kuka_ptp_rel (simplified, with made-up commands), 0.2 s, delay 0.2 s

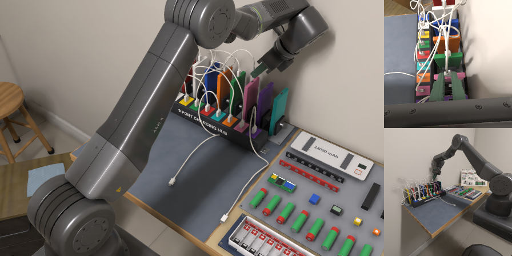R joints 6 59 39 35 86 -100, 742 2 196, 1 57 -82, 100 -1 0, 11. Torso joints 528. Base. Camera -119 -424 836, 58 46 -67, 60 -80 -2

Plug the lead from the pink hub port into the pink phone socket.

PTP_REL {A1 0.00, A2 0.03, A3 -0.05, A4 0.00, A5 0.02, A6 0.02}
GRIP(0.4)
